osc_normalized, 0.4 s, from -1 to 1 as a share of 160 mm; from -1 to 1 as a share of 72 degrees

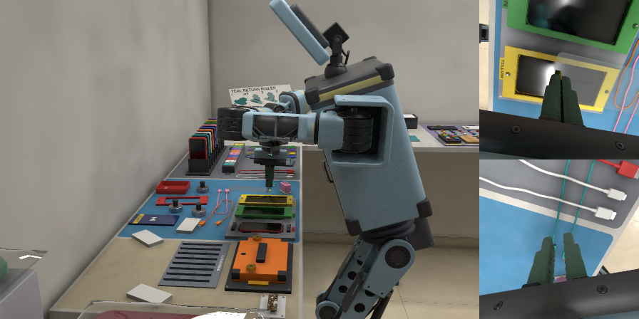R 288 -406 934, -1 0 -100, -86 -51 0, 13. L 285 -84 945, 4 9 -100, 100 0 5, 1. Base. Camera 170 1534 1486, 13 -95 -27, -99 -13 -2

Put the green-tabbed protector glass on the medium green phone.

[-0.175, -0.695, 0.007, 0.002, 0.001, -0.232, 0.76, -0.280, -0.116, -0.193, 0.012, -0.001, -0.001, 0.95, 0.000, 0.000, 0.000]
